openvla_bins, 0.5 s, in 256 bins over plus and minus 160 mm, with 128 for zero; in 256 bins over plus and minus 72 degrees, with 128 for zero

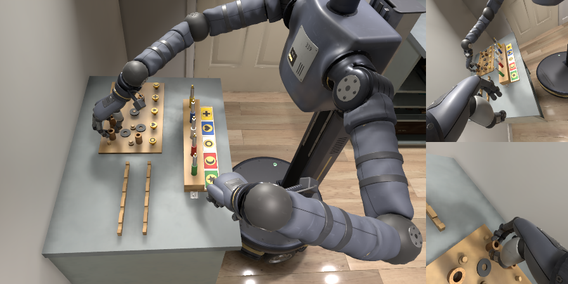R -328 -35 1024, -8 63 77, -91 27 -31, 17, tips 15 30 124, 24 63 125, 6 63 125, -10 40 66, -22 39 59. L 40 142 698, -8 63 77, 41 73 -55, 31, tips 15 -24 124, 24 -70 125, 6 -70 125, -10 -40 66, -21 -39 60. Base. Camera 829, 8 -63 -77

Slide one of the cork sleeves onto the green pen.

128 128 128 128 128 128 0 130 145 122 127 119 125 128 119 125 128 128 124 128 128 125 128 128 128 128 128 128 80 128 128 128 128 128 128 128 128 128 128 128 128 128 128 128 128 128 128
